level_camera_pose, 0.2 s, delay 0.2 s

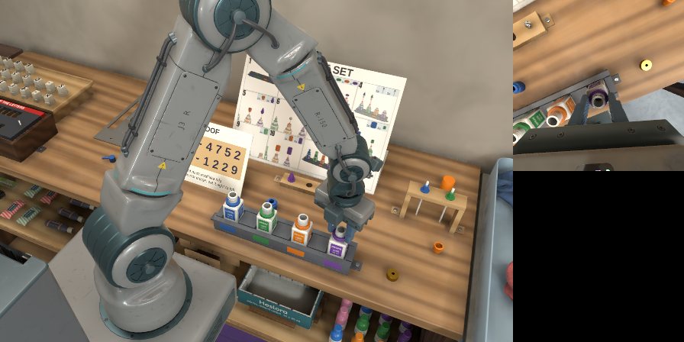R 178 735 601, 8 99 8, 73 0 -68, 33. Base. Camera 832, 0 68 73, 100 0 0
R545684400508599508573500432033 B500500500

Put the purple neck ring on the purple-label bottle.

R544685400508599508573500432027
